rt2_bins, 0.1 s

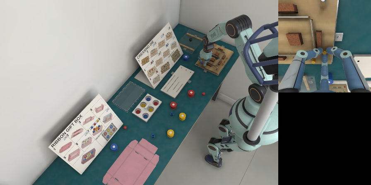R 424 -250 30, 0 0 -100, 50 87 0, 11, tips 0 -14 146, 12 6 146, -11 7 146. Base. Camera 52 911 1443, 38 -39 -84, -80 -59 -8

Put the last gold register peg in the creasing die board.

0 128 128 128 128 128 128 229 128 128 128 128 128 128 128 128 128 128 128 128
